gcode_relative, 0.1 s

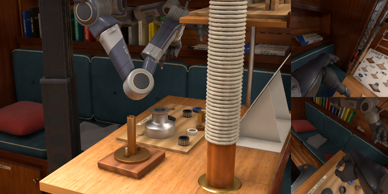R 311 4 1092, -27 2 -96, 6 100 0, 0, tips 16 37 124, 18 54 125, 6 45 63, -10 43 55, -22 42 51. L 524 251 1154, 41 -58 -70, -82 -57 0, 96, tips 15 12 123, 21 -106 124, 4 -106 125, -13 -107 122, -28 -104 102. Base. Camera 376 -1602 1440, -8 95 -29, 100 8 -1

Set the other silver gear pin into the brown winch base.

T1 G91 G1 X-20.3 Y0.9 Z0.7 A0.1 B-1.7 C6.2 S0.5
